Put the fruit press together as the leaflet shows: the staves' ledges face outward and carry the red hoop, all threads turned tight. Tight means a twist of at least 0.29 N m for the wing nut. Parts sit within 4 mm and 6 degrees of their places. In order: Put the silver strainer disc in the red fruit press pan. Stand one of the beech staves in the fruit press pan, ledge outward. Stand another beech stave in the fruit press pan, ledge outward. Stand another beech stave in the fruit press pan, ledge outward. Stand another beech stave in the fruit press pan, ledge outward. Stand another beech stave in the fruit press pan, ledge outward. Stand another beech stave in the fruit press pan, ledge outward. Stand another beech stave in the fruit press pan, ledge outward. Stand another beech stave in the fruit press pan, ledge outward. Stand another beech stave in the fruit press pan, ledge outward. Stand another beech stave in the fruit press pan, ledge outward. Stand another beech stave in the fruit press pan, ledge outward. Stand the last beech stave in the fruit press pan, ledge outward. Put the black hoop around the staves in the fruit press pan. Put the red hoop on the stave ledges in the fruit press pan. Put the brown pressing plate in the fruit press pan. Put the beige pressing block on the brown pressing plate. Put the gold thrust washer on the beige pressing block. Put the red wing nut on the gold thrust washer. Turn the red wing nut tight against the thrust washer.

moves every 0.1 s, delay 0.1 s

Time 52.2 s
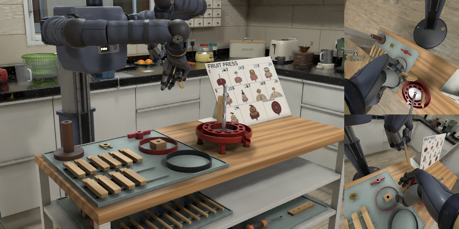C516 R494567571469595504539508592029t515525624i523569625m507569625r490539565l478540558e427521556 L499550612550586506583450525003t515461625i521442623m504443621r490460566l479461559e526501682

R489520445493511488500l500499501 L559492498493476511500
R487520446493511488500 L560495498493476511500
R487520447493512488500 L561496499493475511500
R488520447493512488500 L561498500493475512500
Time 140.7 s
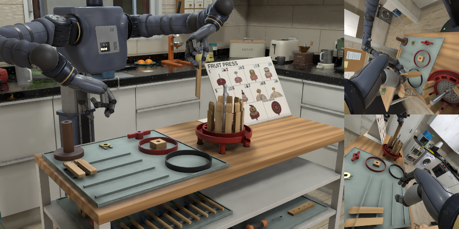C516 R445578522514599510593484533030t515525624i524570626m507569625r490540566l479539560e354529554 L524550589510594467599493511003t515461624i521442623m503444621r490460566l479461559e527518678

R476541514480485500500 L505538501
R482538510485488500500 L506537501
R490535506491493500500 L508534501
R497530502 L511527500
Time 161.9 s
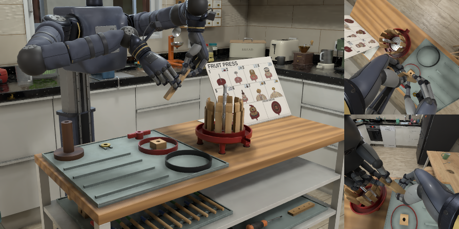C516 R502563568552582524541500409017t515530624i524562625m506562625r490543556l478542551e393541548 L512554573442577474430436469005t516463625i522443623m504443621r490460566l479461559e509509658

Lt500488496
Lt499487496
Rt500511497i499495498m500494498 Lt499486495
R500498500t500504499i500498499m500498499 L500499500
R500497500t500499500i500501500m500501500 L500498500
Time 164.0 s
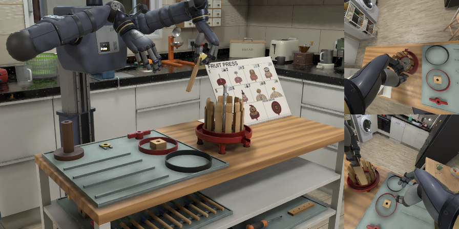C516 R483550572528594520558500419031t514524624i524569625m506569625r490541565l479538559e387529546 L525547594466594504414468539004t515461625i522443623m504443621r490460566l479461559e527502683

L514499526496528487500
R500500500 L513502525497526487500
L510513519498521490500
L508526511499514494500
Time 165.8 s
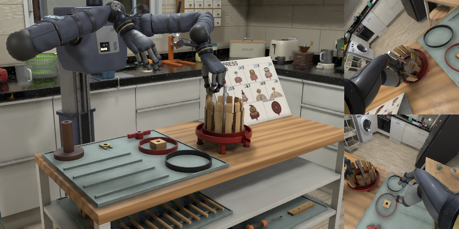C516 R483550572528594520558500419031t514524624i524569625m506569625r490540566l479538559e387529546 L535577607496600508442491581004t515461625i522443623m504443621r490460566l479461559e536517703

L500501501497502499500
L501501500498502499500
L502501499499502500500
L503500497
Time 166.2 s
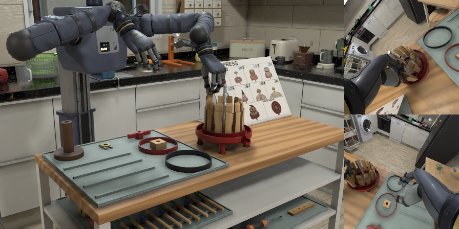C516 R483550572528594520558500419031t514524624i524569625m506569625r490540566l479538559e387529546 L535577607497600505444494583004t515461625i522443623m504443621r490460566l479461559e537518705

R500500500 L503500495
L503500495
L503501496
L503501496
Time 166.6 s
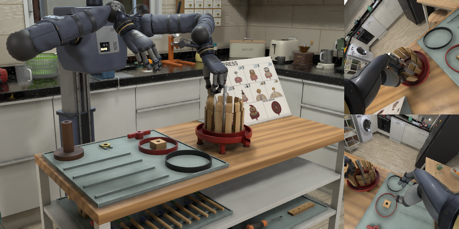C516 R483550572528594520558500419031t514524624i524569625m506569625r490540566l479538559e387529546 L537577605496600505445494583004t515461625i522443623m504443621r490460566l479461559e537518703

L503500495
L503500495
L503501496
L502502498
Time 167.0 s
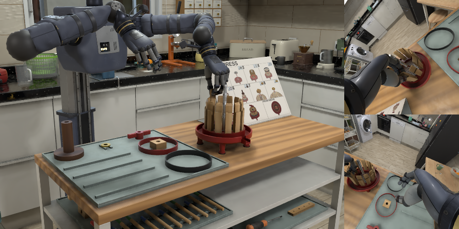C516 R483550572528594519558500419031t514524624i524569625m506569625r490540566l479538559e387529546 L538578603496600505445494583004t515461625i522443623m504443621r490460566l479461559e536519702

L500502500
L500503500
L500504500
L500505500
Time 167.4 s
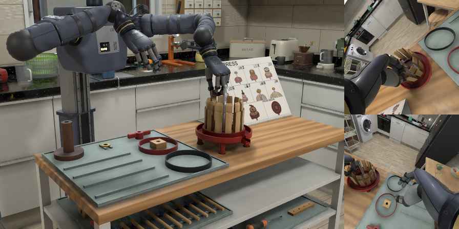C516 R483550572528594520558500419031t514524624i524569625m506569625r490540566l479538559e387529546 L539579603496600505445494583004t515461625i522443623m504443621r490460566l479461559e536519701

L500505500
L500505500
L500505501
L500506501
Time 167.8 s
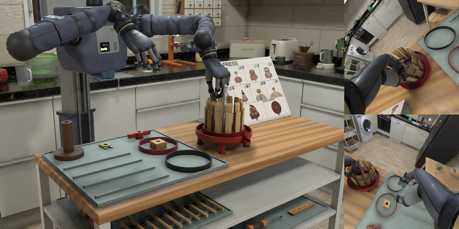C516 R483550572528594520558500419031t514524624i524569625m506569625r490540566l479538559e387529546 L539581603496600505445494583004t515461625i522443623m504443621r490460566l479461559e536521701

L500506500
L500506500
L500505500
L500505500
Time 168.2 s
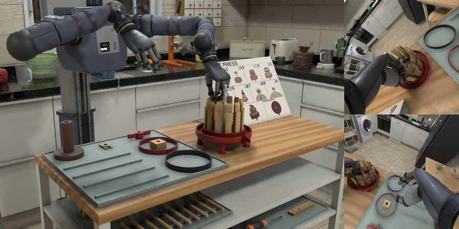C516 R483550572528594520558500419031t514524624i524569625m506569625r490540566l479538559e387529546 L539584603496600505445494583004t515461625i522443623m504443621r490460566l479461559e536522701

L500504500
L499503500
hold
L500503501
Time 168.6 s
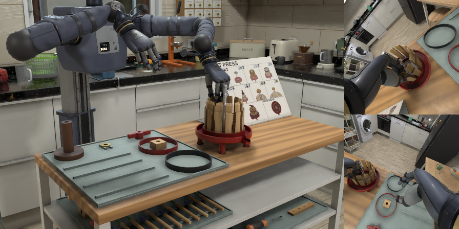C516 R483550572528594519558500419031t514524624i524569625m506569625r490540566l479538559e387529546 L539585603497600504445494583003t515461625i522443623m504443621r490460566l479461559e536523701

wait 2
Lt499496499i500503499m500503499
Lt500499500i500501500m500501500
Lt500501500i500499500m500499500
L501501500t500501499i500498500m500498500
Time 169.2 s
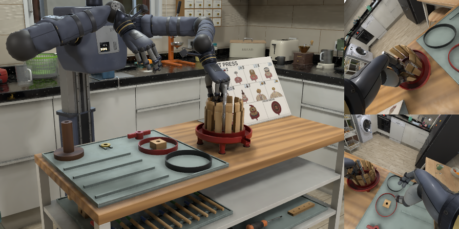C516 R483550572528594520558500419031t514524624i524569625m506569625r490540566l479538559e387529546 L539585603496600505445494583006t515463625i522442624m504443621r490460566l479461559e536523701

L500494500t500502499i500496500m500496500
L499487500t500504499i500495500m500495500
L499475500t500511500i501491501m501491502
L500463500i501494501m502493503e499479501
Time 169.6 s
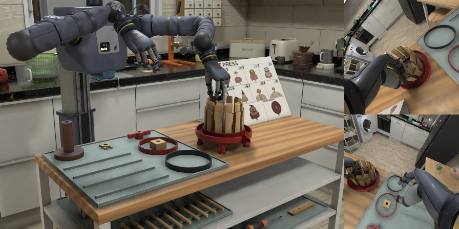C516 R483550572528594520558500419031t514524624i524569625m506569625r490540566l479538559e387529546 L539582603496600505445494583013t515465624i522438623m504438621r490460566l479461559e536522701

L500452500t500507500i501497501m502496503e499475503
L500447500i501500501e498475503
L500453500m501500501e497477501
L500465501e497483500
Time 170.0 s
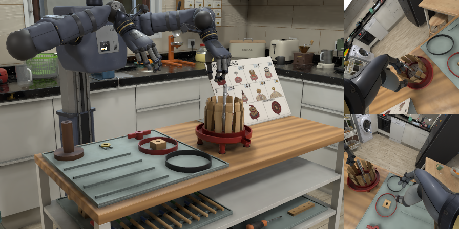C516 R483550572528594520558500419031t514524624i524569625m506569625r490540566l479539559e387529546 L539561603497600504445495583026t515474624i523433625m506433624r490460566l479461559e536512702

L500479500
L500492500
hold
hold
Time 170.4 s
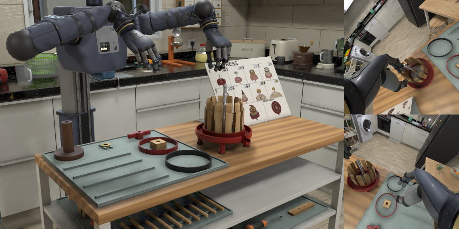C516 R483550572528594520558500419031t514524624i524569625m506569625r490540566l479539559e387529546 L539553603496600505445494583026t515474624i524433625m506433625r490460566l479461559e535507702

L500500500
hold
R500499500
R500495500e499494500 L500495500e500495500
R500487500e499486500 L500487500e500487500
R500480501e499480500 L500479500e500480500
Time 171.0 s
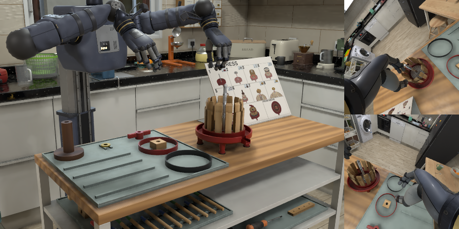C516 R483548572528594520558500419031t514524624i524569625m506569625r490540566l479539559e387528546 L539552603496600505445494583026t515474624i524433625m506433625r490460566l479461559e535507702

R499475501e500477500 L499475501e500477500
R499472501e501476500 L499473501e500475500
R500474500e501476500 L500474500e500476500
R501479500e500478500 L501478500e500478500
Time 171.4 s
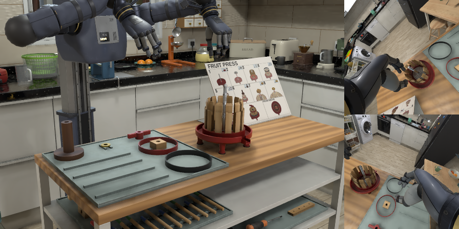C516 R483537572528594519558500419031t514524624i524569625m506569625r490540566l479539559e387518546 L539541603496600505445494583026t515474624i524433625m506433625r490460566l479461559e535497702

R500486500e498481500 L500485500e501481501
R500494500
hold
hold
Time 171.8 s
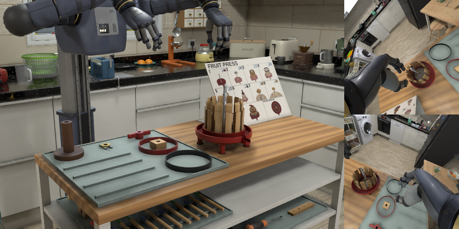C516 R483532572528594520558500419031t514524624i524569625m506569625r490540566l479538559e387511546 L539536603496600505445494583026t515474624i524433625m506433625r490460566l479461559e535489702

hold
hold
B500500499
B501500490
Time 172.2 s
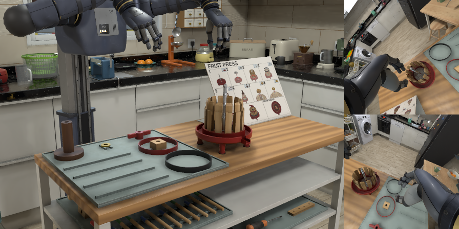C516 R484532572528594520558500419031t514524624i524569625m506569625r490540566l479538559e387511546 L539536603496600505445494583026t515474624i524433625m506433625r490460566l479461559e535489702

B503500473
R499500498 L499500498 B505500456
L498500496 B507500444
R497500497 B507500438
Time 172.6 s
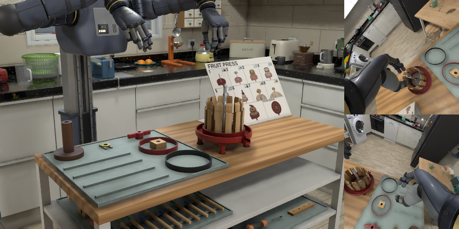C516 R474532565529594517550500413031t514524624i524569625m506569625r490540566l479539559e378511547 L532535590497600505453494588026t515474624i524433625m506433625r490460566l479461559e537489692

L498500498 B507500440
B506500449
B504500464
R502499503500500500500 L502499503 B502500482
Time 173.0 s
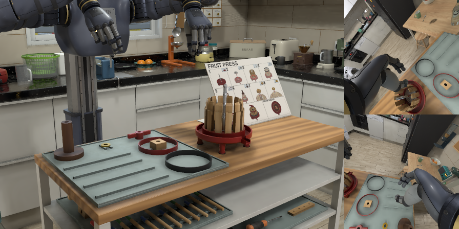C516 R454532552532594512535500406031t514524624i524569625m506569625r490540566l479539559e356511553 L515536568498600506469494595026t515474624i524433625m506433625r490460566l479461559e538489667

L503499503
R503500502
hold
L500500500
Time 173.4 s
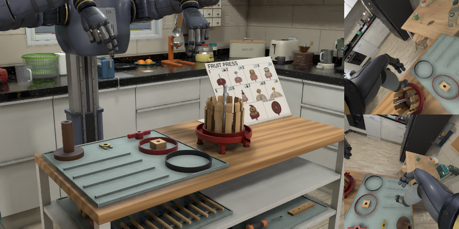C516 R453532552532594511533500406031t514524624i524569625m506569625r490540566l479539559e352511554 L514535566498600505470494595026t515474624i524433625m506433625r490460566l479461559e538489662

L499500500
hold
hold
hold
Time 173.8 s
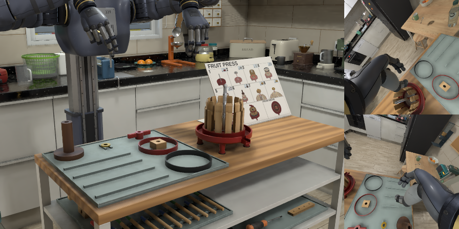C516 R453532552532594511533500406031t514524624i524569625m506569625r490540566l479539559e353511554 L514535566498600505470494595026t515474624i524433625m506433625r490460566l479461559e538489663

R505507500500498500500t501501500
R511516499499494501500t501506499i500497499m500497499r500500499l500501500
R519529499498490502500t500503500i500497500m500497500r500500501
R527539498498486502500t500504499m500498499r500500499
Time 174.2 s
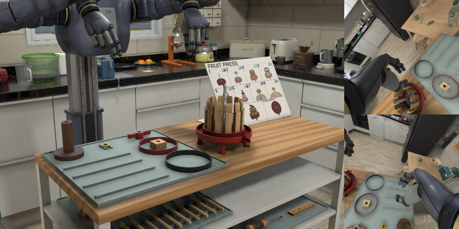C516 R456536552531594512539499408026t515527624i524568625m506568625r490540566l479539559e354513554 L514535567498600505470494595026t515474624i524433625m506433625r490460566l479461559e538489663

R532546498498483503500t500500501m500499500r500500501
R534549498497483503500t500504500i500499500m500498500r500500499
R535549498497483502500t500498500m500501501r500500501e525519500
R534549499497482502500t500499500m500500501e524516500
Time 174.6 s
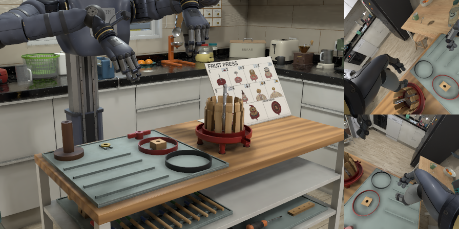C516 R470557551522596516560499420022t515529624i524566625m506566625r490540566l478539559e362521553 L515535566498600505470494595026t515474624i524433625m506433625r490460566l479461559e538489663

R533549499497482502500
R534549498497483502500
R534549498497483502500
R533549499497483502500
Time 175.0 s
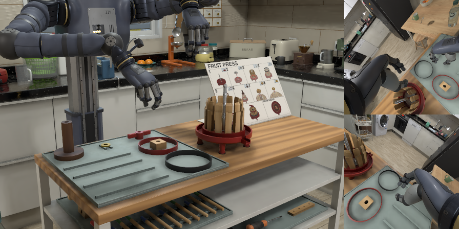C516 R484578550514598517580499439024t515527624i524566625m506566626r490540567l478539559e375529554 L514535567498600505470494595026t515474624i524433625m506433625r490460566l479461559e538490663

R529546499497485502500
R524542499497488501500
R515537499498493500500e521511508
R506532500499497500500
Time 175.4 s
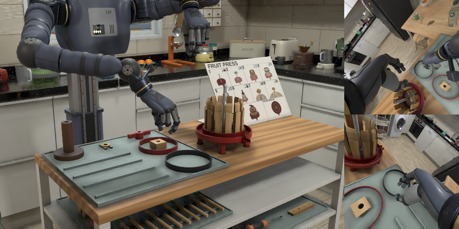C516 R496598550507598516590500457024t515527624i524566625m506566626r490540567l478539559e389536557 L515535567498600505470494595026t515474624i524433625m506433625r490460566l479461559e538490663

R501523499
R500517500
R500508500
R500502500500500500500
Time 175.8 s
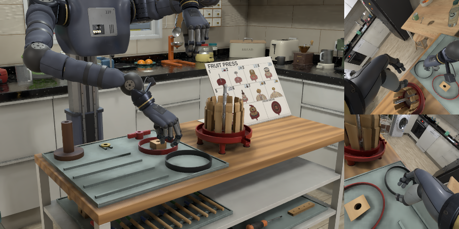C516 R496607550507599516591500459024t515527624i524566625m506566626r490540567l478539559e393540560 L514535567498600505470494595026t515474624i524433625m506433625r490460566l479461559e538490663

hold
hold
R499506500
R499513499
R499519499
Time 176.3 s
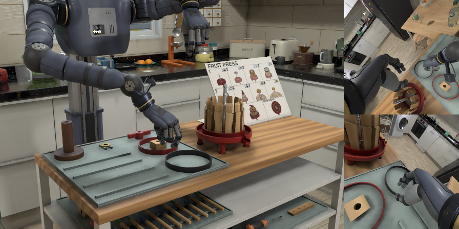C516 R496608550507599516591500459024t515527624i524566625m506566626r490540567l478539559e393541560 L514535567498600505470494595026t515474624i524433625m506433625r490460566l479461559e538490663

R500521500
R500518500
R499513500
R499507500
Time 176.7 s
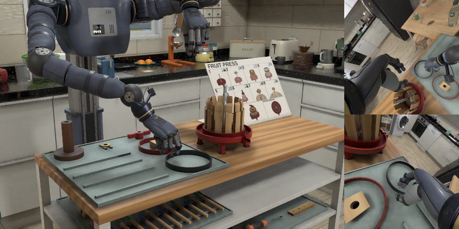C516 R496617549507598516591500459024t515527624i524566625m506566626r490540567l478539559e395545563 L515535567498600505470494595026t515474624i524433625m506433625r490460566l479461559e538490663

hold
hold
hold
Rt500505500i500495500m500494500
R500500500
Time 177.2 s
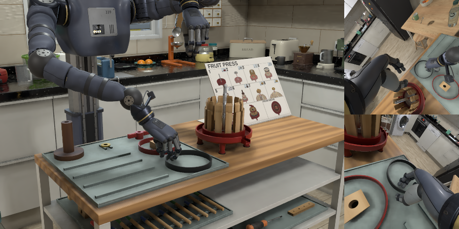C516 R496619549507599516591500459024t515527624i524566625m506566626r490540567l478539559e395546563 L514535567498600505470494595026t515474624i524433625m506433625r490460566l479461559e538490663

Rt500505500i500495500m500494500
Rt500505500i500495500m500494499
Rt500504500i500495500m500494500
Rt500505500i500495500m500494500
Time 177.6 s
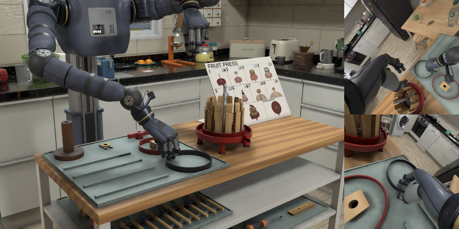C516 R496619549507599516591500459008t515535625i524558625m506557625r490540567l478539559e395546563 L514535567498600505470494595026t515474624i524433625m506433625r490460566l479461559e538490663

Rt500505500i500495500m500495500
Rt500505500i500495500m500495500
Rt500505500i500495500m500499499
Rt500505498i499497499m500496498r500500499
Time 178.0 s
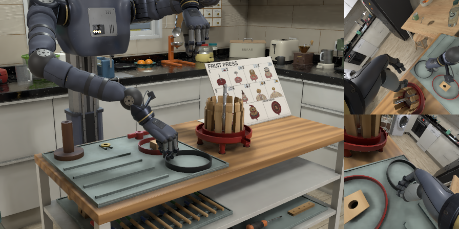C516 R496619549507599516591500459001t515538625i524554626m506554627r490540567l478539559e395546563 L515535567498600505470494595026t515474624i524433625m506433625r490460566l479461559e538490663

Rt502516493i498493496m499492495r500500497l501500498
Rt503525488i496488494m499487493
Rt503527487i497487494m498486492r500500497l501500497
Rr500500497
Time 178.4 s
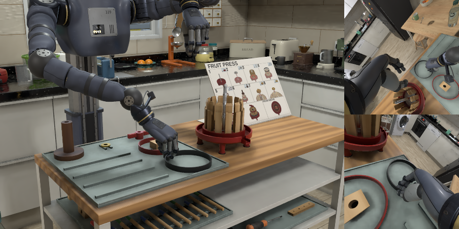C516 R496619549507599516591500459000t515540624i523553625m507553625r490540564l479539557e395546563 L514535567498600505470494595026t515474624i524433625m506433625r490460566l479461559e538490663

Rr500500497l500500498
Rr500500497l500500498
R500497500r500500497l500500498
R500492501
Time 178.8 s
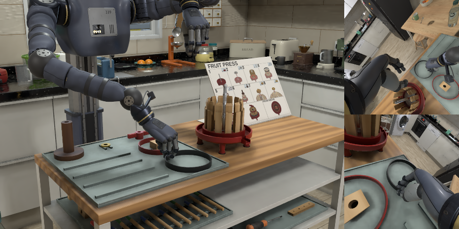C516 R496619549507599516591500459000t516540624i525553625m509552625r490540561l479540555e395546563 L514535566498600505470494595026t515474624i524433625m506433625r490460566l479461559e538490663

R500484500r500501497l500501498
R500475500
R499469500e493484490
R497467500t503525488i496487494r500501498l500501498
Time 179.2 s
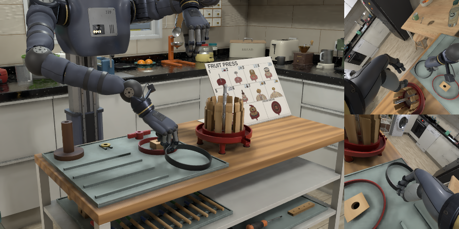C516 R496609549507599516591500458000t516541624i525553625m509553625r490541558l478541552e393541560 L515535566498600505470494595026t515474624i524433625m506433625r490460566l479461559e538490663

R488471497
R474479494m496485492r500501499
R459487490t503524489m495484491r499502499
R448492487
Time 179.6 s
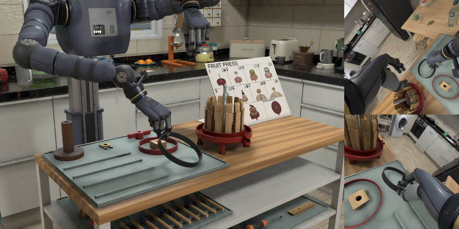C516 R488600547507599515591500459000t515542623i525554625m506555627r490542556l478541551e386537557 L515536567498600505470494595026t515474624i524433625m506433625r490460566l479461559e538490663

R443495486e447488497
R442495486t503523489m495483489e447485500
R444496487e450486504
R446498488e453487507
